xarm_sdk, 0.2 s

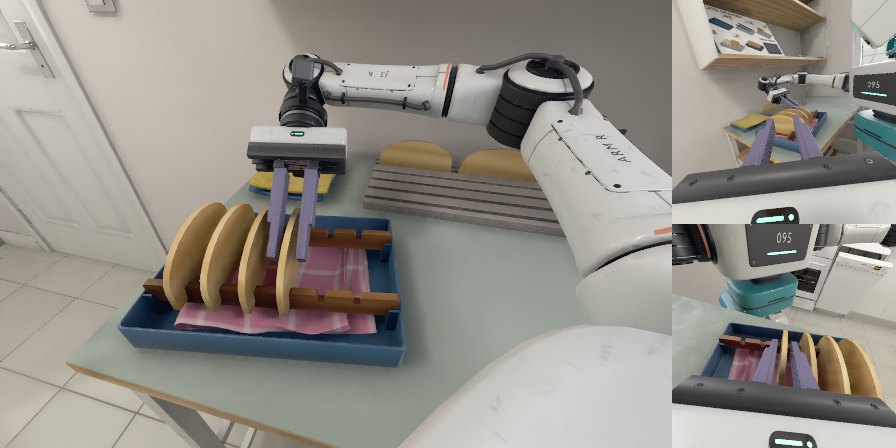R 378 -157 94, -62 54 -57, 66 75 0, 23. L 492 178 179, -13 -99 -1, -99 13 0, 35. Base. Head -37 38. Camera 139 -52 333, 63 -47 -61, -60 -80 0
right.set_servo_cartesian([377.8, -156.7, 93.6, -179.7, -55.1, 138.3])
right.set_gripper_position(156)
left.set_servo_cartesian([492.4, 177.8, 179.3, 157.9, -89.6, -75.4])
left.set_gripper_position(231)
base.move(0.0, 0.0, 0.0)
head.move(-36.9, 37.9)

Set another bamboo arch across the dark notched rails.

right.set_servo_cartesian([377.8, -156.7, 108.6, -179.7, -54.9, 138.3])
left.set_servo_cartesian([492.4, 177.8, 179.2, 149.0, -89.7, -66.5])
